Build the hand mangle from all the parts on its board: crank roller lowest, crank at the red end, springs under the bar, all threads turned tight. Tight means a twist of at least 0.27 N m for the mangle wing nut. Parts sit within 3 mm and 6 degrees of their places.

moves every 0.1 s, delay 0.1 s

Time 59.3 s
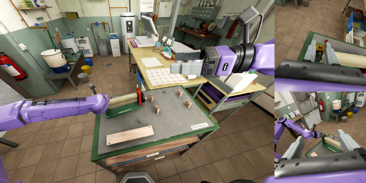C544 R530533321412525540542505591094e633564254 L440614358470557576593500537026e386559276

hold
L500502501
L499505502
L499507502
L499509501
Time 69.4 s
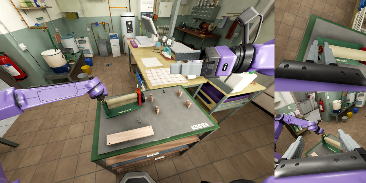C544 R530534321412525540542505591094e633565254 L439617359480585549593500537016e390551277

L500510500
L500509500
L500506500
hold
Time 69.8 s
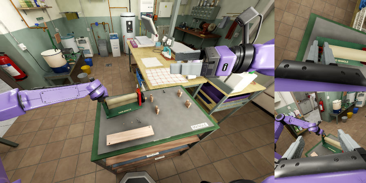C544 R530534321412525540542505591094e634565254 L439620360480585549593500537016e390552278

L500501500
hold
hold
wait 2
L500501499
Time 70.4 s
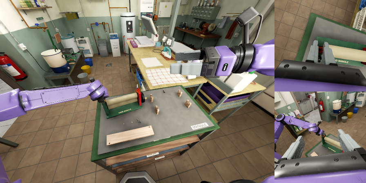C544 R530534321412525540542505591094e634565254 L439620360480585549593500537016e390552278

hold
hold
L500501499500500500510
L500501499500500500508
hold
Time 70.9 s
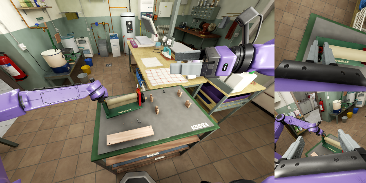C544 R530534321412525540542505591094e633564254 L439620359480585550593500537024e390553278

hold
L500498500
L500491500
L500482500
L502469500501504499500e495496492
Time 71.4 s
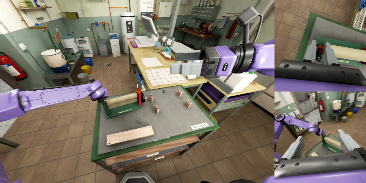C544 R530533321412525540542505591094e634564254 L439619359480585550593500537024e390552277

L504460499503510499540e491494486
L508457497504516498540
L512461494505520498540
L516469491505522497530
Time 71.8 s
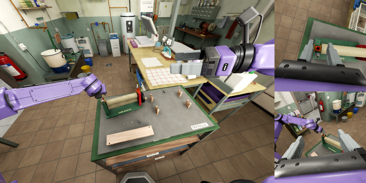C544 R530533321412525540542505591094e633564254 L441606359487583554597498526064e386550272

L519478488506523497500
L523487486506523497500
L525495483506523497500
L527502481505523497500
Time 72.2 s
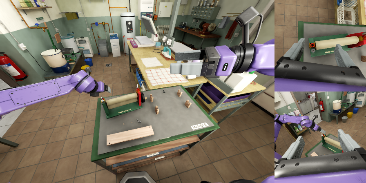C544 R530533321412525540542505591094e634564254 L448599355505580560600494500084e381552266

L529507480505523496500
L530512479505523496500
L531516477506523496500
L532521476506523497500
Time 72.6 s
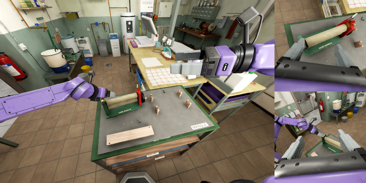C544 R530533321412525540542505591094e634564254 L457602348524575561596491473084e378557263

L533523474506523497500
L534527473505523497500
L534529472505523497500
L535531472505524496500
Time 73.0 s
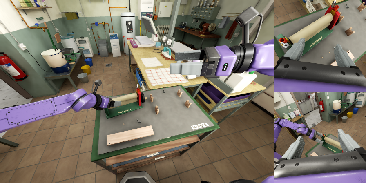C544 R530533321412525540542505591094e634564254 L468610340542570557585491448084e376562262

L535532471506524496500
L535533471506523496500
L535534470506523497500
L535534470505523497500
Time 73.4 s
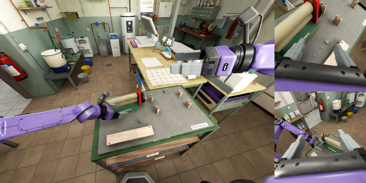C544 R530533321412525540542505591094e634564254 L480620331559565548568492427084e377567265

L535534470505523497500
L534533470505523497500
L533533470505523497500
L531532471505522497500
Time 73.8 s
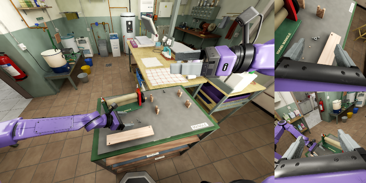C544 R530533321412525540542505591094e633564254 L492632321572560535546496411084e380570272

L527531474505520497500
L519527481504515498500
L512521489503510498500
L505513495
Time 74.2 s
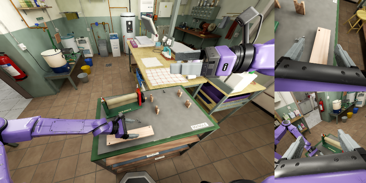C544 R530533321412525540542505591094e633564254 L500642313580557521526500403084e386572279

hold
L500502499500501500500
hold
hold
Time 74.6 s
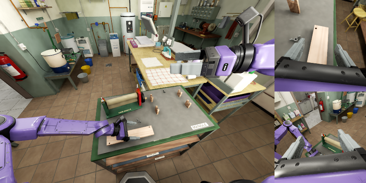C544 R530533321412525540542505591094e634564254 L501644312581556519523500403084e387572280

hold
L500504500
L500510500
L499518501
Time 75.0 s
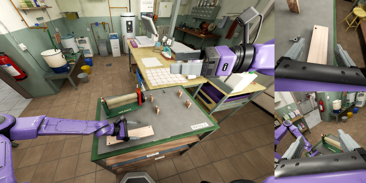C544 R530533321412525540542505591094e633564254 L501645312581556519523500403084e387573280

L499523501
L499521501
L500516500
L500509500
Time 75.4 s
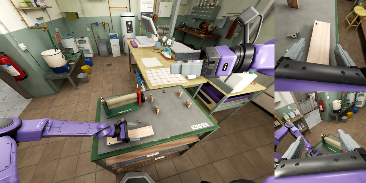C544 R530533321412525540542505591094e634564254 L501651313581556519523500403084e387579281

L500504500
hold
L500500500500500500466
hold
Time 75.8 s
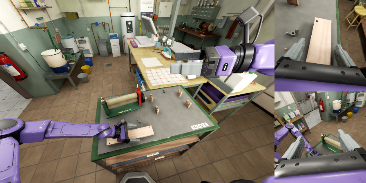C544 R530533321412525540542505591094e633564254 L501653313581556519523500403084e387580281

hold
hold
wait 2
L500491500
L499480502
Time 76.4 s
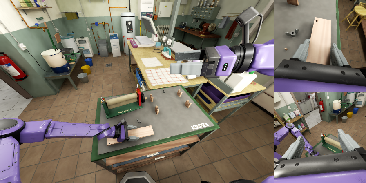C544 R530533321412525540542505591094e634564254 L501653313581556519523500403059e387580281

L497464510500499500500
L495453520500498500500
L492449533500496500500
L488449543500496500500
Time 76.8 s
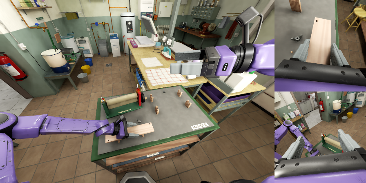C544 R530533321412525540542505591094e634564254 L500642316581555520524500403059e391561282

L485450550500495501500
L483450553500496501500
L483450554500496501500
L484450554500496501500
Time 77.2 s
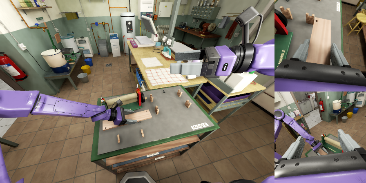C544 R530533321412525540542505591094e633564254 L495625332580556524529500404059e408533280

L484451553500495500500
L485451553500495500500
L485455551500495500500
L486461548500496500500
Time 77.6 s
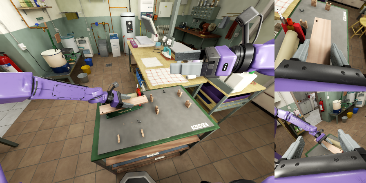C544 R530533321412525540542505591094e634564254 L490609350578556527533500406059e418525277

L489478537
L493495524501497500500
L496504512
hold
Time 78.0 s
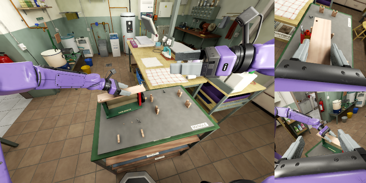C544 R530533321412525540542505591094e633564254 L487602362577556530536500407059e420525279

hold
hold
hold
hold
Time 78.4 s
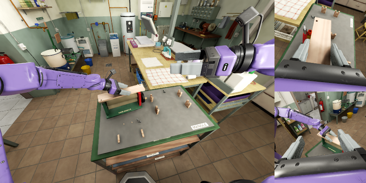C544 R530533321412525540542505591094e633564254 L486603362577556531537501407059e420526280

L497500508
L494500515499500501500
L490501524
L489502528
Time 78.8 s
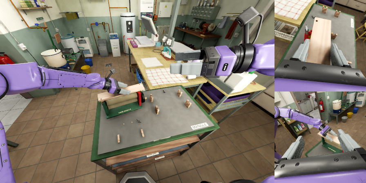C544 R530533321412525540542505591094e634564254 L485603366577556531537500407059e422527282

L491506524
L494510516500500500500e505513512
L496511508e504510509
L498510503
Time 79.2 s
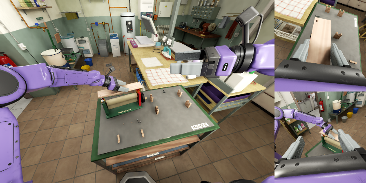C544 R530533321412525540542505591094e634564254 L482606373577556530537500407059e423532286

L499508500
L500507500
hold
hold
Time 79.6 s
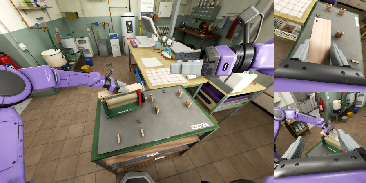C544 R530533321412525540542505591094e634564254 L482608373577557530537500407059e423533287

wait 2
L500502499
L500506500
L500511500
L500514500
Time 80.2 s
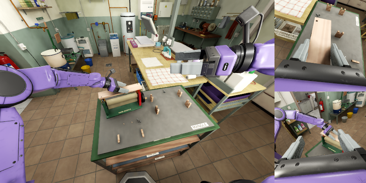C544 R530533321412525540542505591094e633564254 L482610373577557530537500407059e423534288

L500513500
L500510500
L501506499
hold
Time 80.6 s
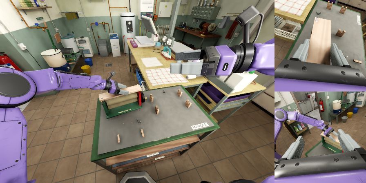C544 R530533321412525540542505591094e634564254 L482614373577556530537500407059e422536289

hold
L500501500
hold
hold
L500501500500500501511
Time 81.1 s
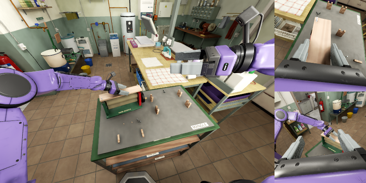C544 R530533321412525540542505591094e633564254 L482614373577556530537500407059e422536289

hold
hold
L500500500
L500496500
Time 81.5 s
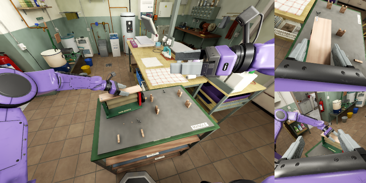C544 R530533321412525540542505591094e633564254 L482614373577557530537500407070e422536289

L500488500
L500476500
L500465500
L500462499
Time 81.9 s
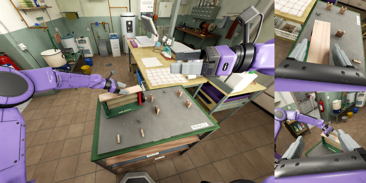C544 R530533321412525540542505591094e634564254 L482608373577557530537500407070e423533287

L500467499
L500477500
hold
hold
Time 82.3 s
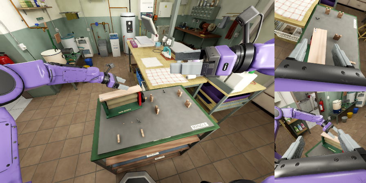C544 R530533321412525540542505591094e633564254 L482599373577557530537500407070e424529284

hold
hold
hold
B500500503
B500500511
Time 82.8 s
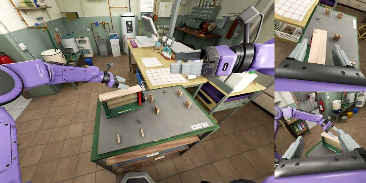C544 R530533321412525540542505591094e633564254 L482599373577557530537500407070e424529284

B500500524
L498500500 B500500538
R497500500 B500500549
L497500499 B500500559
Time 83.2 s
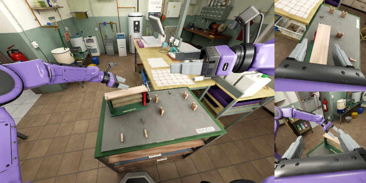C544 R530533321412524540542505591094e633564254 L482599373577557530537500407070e423529284

L498500499 B500500566
R499500500 B500500572
B500500576
L499499500 B500500579
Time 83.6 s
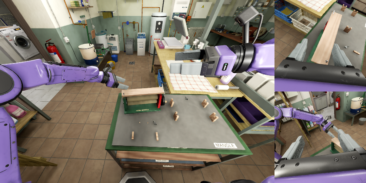C544 R530533321412525540542505591094e633564254 L482599373577557530537500407070e423529284

B500500579
B500500576
B500500571
B500500564
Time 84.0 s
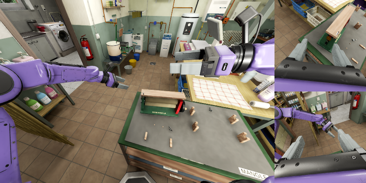C544 R530533321412525540542505591094e634564254 L482599373577557530537500407070e424529284

L501500499 B500500555
B500500545
L502500500 B500500534
B500500521
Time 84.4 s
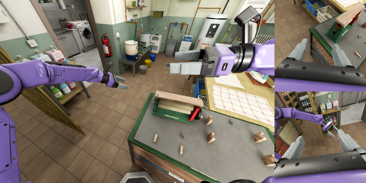C544 R530533321412525540542505591094e634564254 L482599373577557530537500407070e424529284

R502500499 B500500509
L503500500
hold
hold
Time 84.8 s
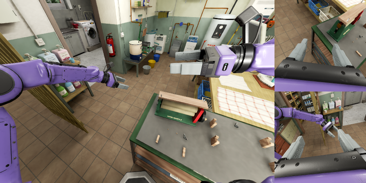C544 R530533321412525540542505591094e633564254 L482599373577557530537500407070e424529284

hold
hold
R506505500499500498468
R516513500499500496500
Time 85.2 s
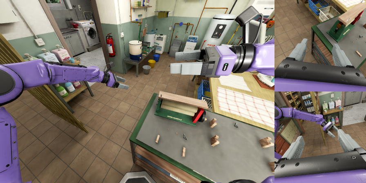C544 R531534321412525540542505591089e634565254 L482599373577557530537500407070e424529284

R531524501497499493500
R543534502496499490500
R552541503495498487500
R555544503495498486500
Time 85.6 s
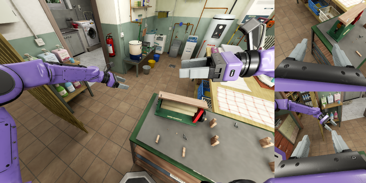C544 R543543322414535538542504591062e635572249 L482599373577557530537500407070e424529284

R557546502495498486500
R557546502495498485500
R558546502494499485500
R558546502494499485500
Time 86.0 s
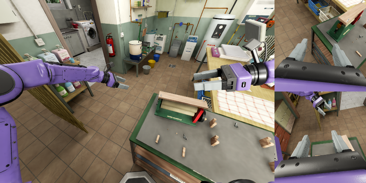C544 R562558323420550534540502592062e636580244 L482599373577557530537500407070e424529284

R558546502494499485500
R558545502494498485500
R558545502494498485500
R559545502494498485500
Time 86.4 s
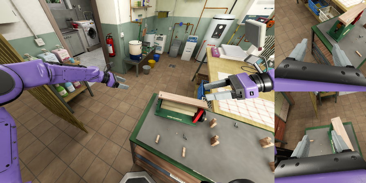C544 R581573324429564529539502592062e635584240 L482599373577557530537500407070e424529284

R559546503495499485500
R559546502495499485500
R559545502495499484500
R560545502494498484500
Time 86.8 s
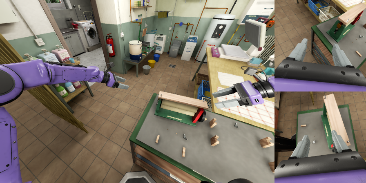C544 R600588325440576524538500593062e635585237 L482599373577557530537500407070e424529284

R560544503494498484500
R560545503494498485500
R559544502495499485500
R560544502495499485500
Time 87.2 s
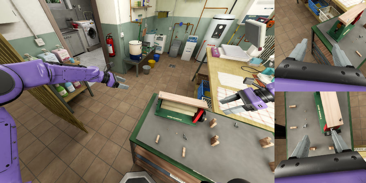C544 R620603326452586518536500593062e635584237 L482599373577557530537500407070e424529284

R560544502495499484500
R560544502495499484500
R560544502495498484500
R561544503495498485500
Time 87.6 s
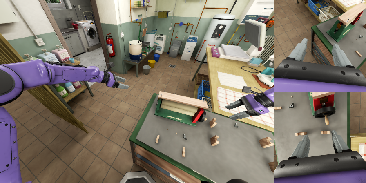C544 R639617326467594512534500594062e636581240 L482599373577557530537500407070e424529284

R561543503495498485500
R561543502495499485500
R561542502495499484500
R560542502495499484500
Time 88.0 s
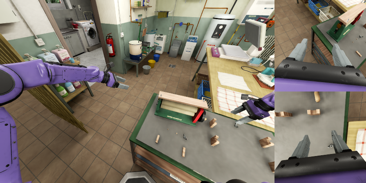C544 R659632327482598506533500595062e635578247 L482599373577557530537500407070e424529284

R557540503496498485500
R550537503496498486500
R537530502497499489500
R522523502
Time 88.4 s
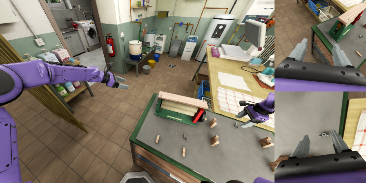C544 R676645328496600500531501595062e633575257 L482599373577557530537500407070e424529284

R511514501500500496500
hold
hold
hold
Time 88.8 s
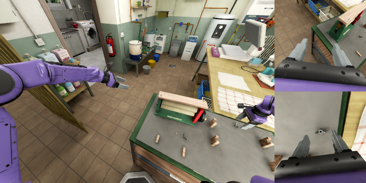C544 R679648328500600500531500595062e633575260 L482599373577557530537500407070e424529284

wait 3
R499499501
hold
hold
R499505501500499500500
R499511501
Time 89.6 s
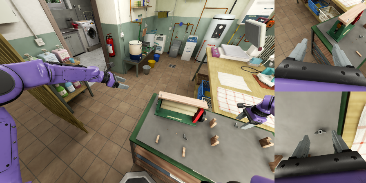C544 R678648328500600500531500595062e633575260 L482599373577557530537500407070e424529284

R499519501500498500500
R499523501
R500522500
R500517500
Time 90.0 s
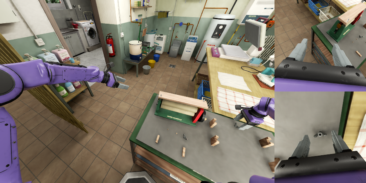C544 R678654329500600500529500596062e632576263 L482599373577557530537500407070e424529284

hold
hold
hold
R499500500500500499468
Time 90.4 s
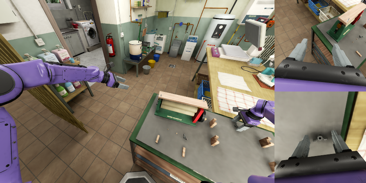C544 R678657329500600500529500596062e632577263 L482599373577557530537500407070e424529284

hold
R500500500
hold
hold
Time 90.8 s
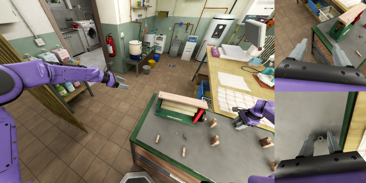C544 R678657329501600500529500596038e632577263 L482599373577557530537500407070e424529284

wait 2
R500491500
R499480500
R496462501
R492447501
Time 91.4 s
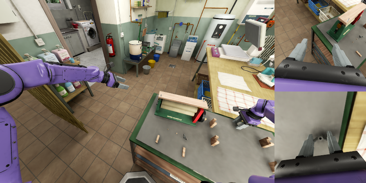C544 R678654329501600500529500596038e632576261 L482599373577557530537500407070e424529284

R485437503
R477434505
R467437507
R459442509
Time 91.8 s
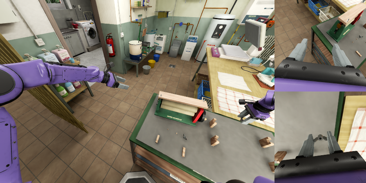C544 R673634330501600501529499596038e634574254 L482599373577557530537500407070e424529284

R452448511
R446454513
R441460514
R437466514
